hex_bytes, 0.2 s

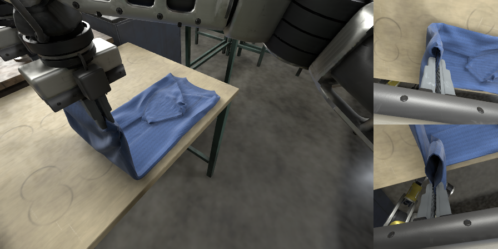R -148 232 216, 0 100 0, 65 0 76, 4. L -299 232 343, 0 100 0, 65 0 76, 4. Base. Head 0 49. Camera 1256, 0 75 66, 100 0 0

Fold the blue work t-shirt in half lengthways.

8157C28007FB7FF7D1FFF81A79C7FC7FA8007C9FFF8008007E0800800
